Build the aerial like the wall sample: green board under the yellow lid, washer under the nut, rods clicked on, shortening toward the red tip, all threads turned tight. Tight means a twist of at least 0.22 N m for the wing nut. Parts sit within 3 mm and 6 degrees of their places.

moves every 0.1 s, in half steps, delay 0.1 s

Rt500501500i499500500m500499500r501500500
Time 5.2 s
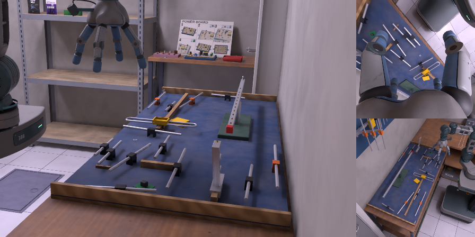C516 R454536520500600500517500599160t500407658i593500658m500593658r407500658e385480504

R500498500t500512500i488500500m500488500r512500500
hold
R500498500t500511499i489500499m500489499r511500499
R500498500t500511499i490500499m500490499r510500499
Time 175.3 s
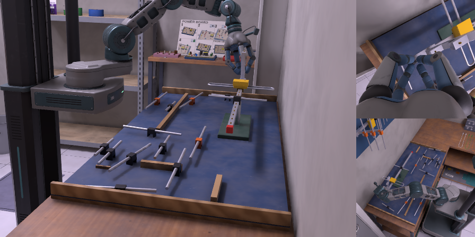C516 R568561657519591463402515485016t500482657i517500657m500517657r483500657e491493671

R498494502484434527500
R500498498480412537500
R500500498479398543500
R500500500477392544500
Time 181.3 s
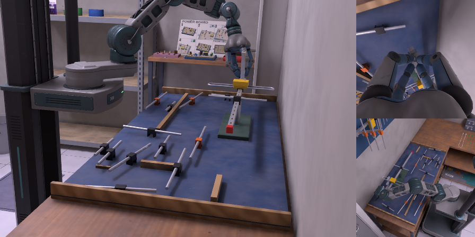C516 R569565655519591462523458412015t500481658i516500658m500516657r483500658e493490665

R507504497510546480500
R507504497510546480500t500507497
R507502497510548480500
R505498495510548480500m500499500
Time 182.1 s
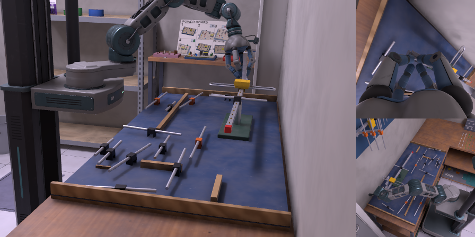C516 R569566657519591463452476416012t500483658i517500658m500515657r483500658e493492667

R502496488508548479500
R501496486508550479500
R499496485510550480500t500506497
R497498485510550480500
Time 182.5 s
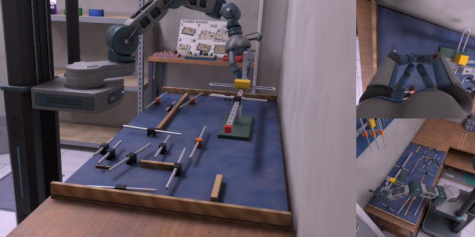C516 R570566657520591463421492439014t500484658i514500656m500516658r483500658e492493669

R495498487510550482500
R494500489510550482500t500502499i504500502r503500499
R494500489510550482500t500498501i505500502r504500498
R492502490507548483500t500496502i507500503
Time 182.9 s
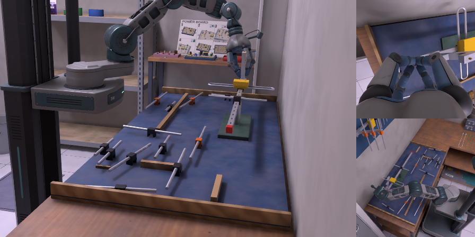C516 R571566657520591464405509470009t500488656i511500655m500516658r481500659e492493670

R492502488504532489500r505500498
Ri509500504r505500498
hold
Ri511500505r506500498
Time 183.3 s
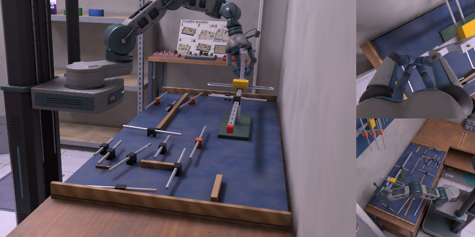C516 R570566657521590463402517487013t500484657i511500655m500517658r482500658e492494670

R494502491t500497500i514500505m500502499r504500497
R491492494i516500505
R489482496t500498500i517500505m500502500r503500497
R487472502499496504500i515500504
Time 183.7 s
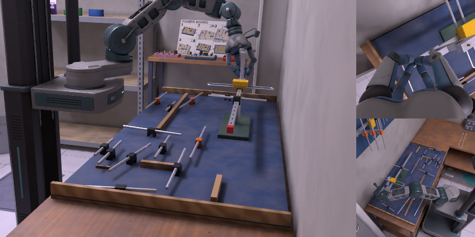C516 R570565657521590463402517487017t500482657i515500656m500518657r482500657e491494671

R491468506496484507500i502500500
R497480505491460516500i493500498r503500498
R500494502486434528500i491500498r499500501
R500500500480412537500r497500502
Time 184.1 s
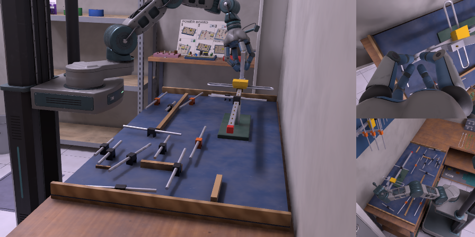C516 R568560658520591463406507467018t500481657i523500659m500519657r484500655e491492669

R500500498477398542500
R500500500477392544500
R500500500476392546500
R500500500476392546500
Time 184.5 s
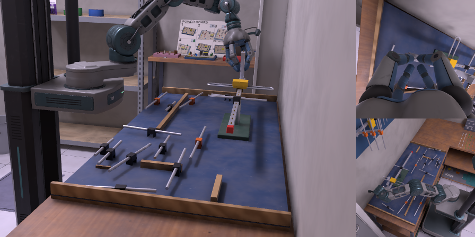C516 R568560658520591463456474414018t500481657i519500658m500519657r482500657e493491667

R500500500476392546500
R498500498477390544500
R500500500477390544500
R500500500476392546500
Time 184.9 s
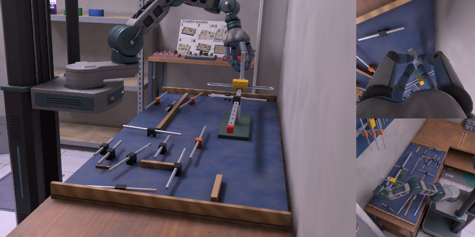C516 R568560658520591462530458414018t500481657i519500658m500519657r482500657e493490665

R500500500476392546500
R500500500476390546500
R498498498477390544500
R500500498477392544500
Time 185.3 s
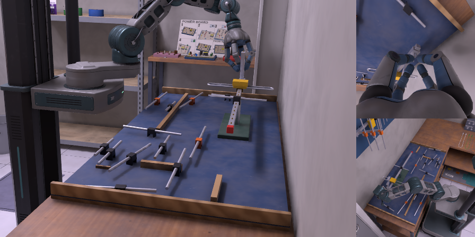C516 R568560658520591463592469474018t500481657i519500658m500519657r482500657e494490664

R500500500476392546500i499500500
R500500500476392546500t500502499i497500498m500498499r502500499
R500502500477390544500t500502500i498500500m500497500r502500500
R498500500477390544500i497500499m500498499r502500499
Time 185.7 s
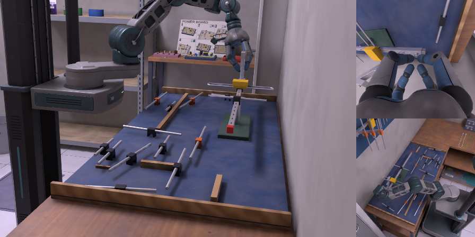C516 R568560658519591463579508561017t500482657i517500657m500518657r482500657e494490663

R498500500477394544500
R500500500478404538500t500501499m500498499r501500499
R500502498482420531500r501500500
R501512494490452520500t500501500m500499500r500500501
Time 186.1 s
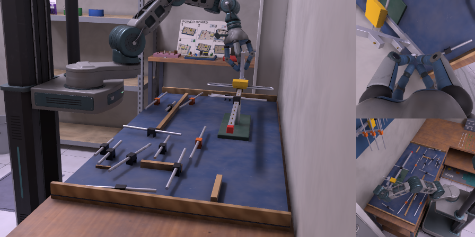C516 R568560658520591463512535593013t500484657i515500657m500516656r484500656e494490662

R506524491496480509500m500501500
R508528489
R504526489t500499501i501500501m500501502
R505522485t500499500m500504504
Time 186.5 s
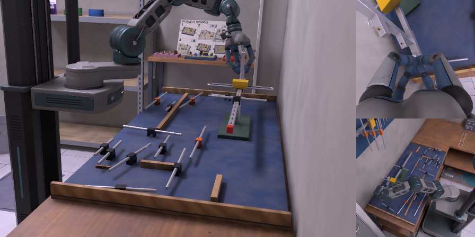C516 R569563658520591463495538592008t500484657i515500657m500512653r484500657e494489661

Rm500507506
R504516478m500510507
Rm500511507
Rm500513508
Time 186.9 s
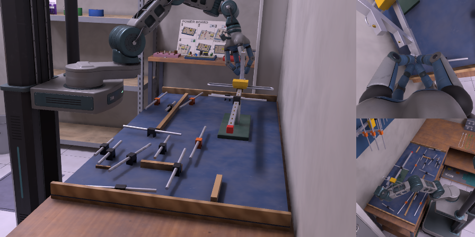C516 R569564658521591464494538592006t500484657i516500658m500509653r484500657e494489661

R504516478498508500500m500514508
R504518478504534489500m500515509
R506518479511564478500m500515509
R506518479515586468500m500516509
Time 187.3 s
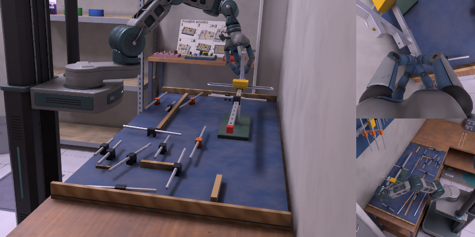C516 R569564658521591464510534593008t500483657i516500658m500510654r484500657e494489661

R508520481517594465500m500516508
R508520481515582468500m500518508
R510518480511564476500m500519509
R510518480510554482500m500521509
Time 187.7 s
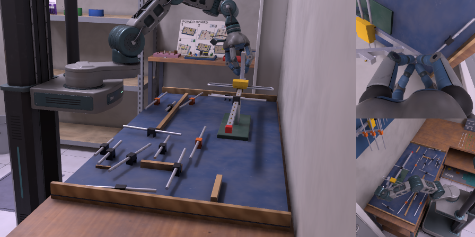C516 R568564658521591464566514574008t500483657i516500658m500511655r484500657e494489661

R507518483509550484500m500521509
R500502498510548480500m500498499
R500500502508548479500m500490496
R502502502510548480500m500489495
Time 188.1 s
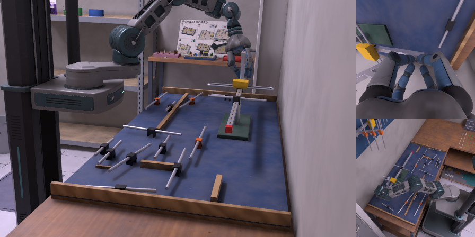C516 R569566655519591463587501549026t500483657i518500658m500529663r483500657e495489661

R503502505510548480500i498500499m500492496r501500500
R505502503510548480500i497500499
R508504502510546482500r502500500
R507504497509536485500i495500498r503500499
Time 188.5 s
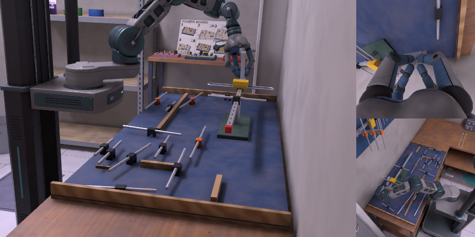C516 R569565656519591462598484513014t500483657i519500659m500517658r481500658e494490663

R505504493506524489500r505500499
R503504495505518493500i492500497
R503504496505516493500i491500496r505500499
R503506496504516493500i490500495
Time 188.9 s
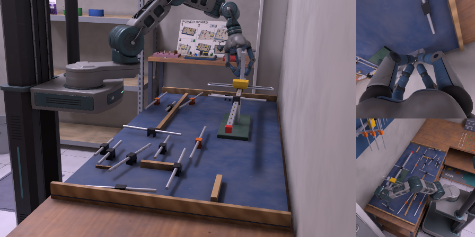C516 R569565656519591463597477495014t500483657i521500659m500516657r482500658e494489662

R503506496504520493500i489500495r505500498
R505504495506530489500i488500495
R505502495509540484500
R505500495512546480500i488500495
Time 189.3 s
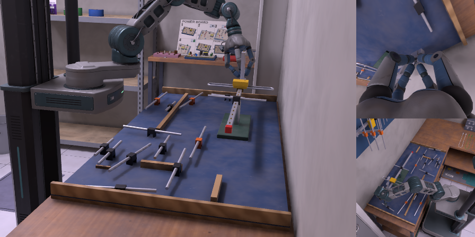C516 R569566656519591462594472481014t500483657i520500659m500516657r484500658e494490663

R503500495512548480500
R501500494510548480500i488500494
R501500496510548480500
R500500498510548480500r501500500
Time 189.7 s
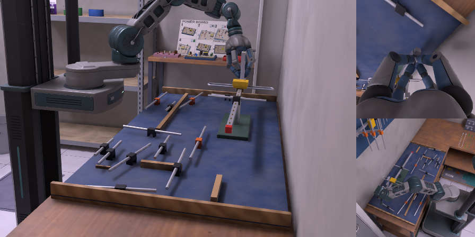C516 R570566655519591463574461445014t500483657i515500657m500516657r486500656e494490663

R500500498510548480500
R498498500510546482500i494500498r500500501e496500509
R500498500510546482500t500500501i495500498r498500501
R500500500510546480500i497500499r497500501
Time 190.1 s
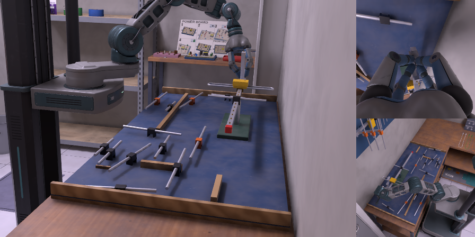C516 R569566655519591463549458423015t500483657i512500655m500517658r487500657e494490664

R502502500510546480500t500502500i498500499
R504502501510546480500t500503499i499500499
R505504503510544482500i500500501m500498500
R502502500499494504500i501500501
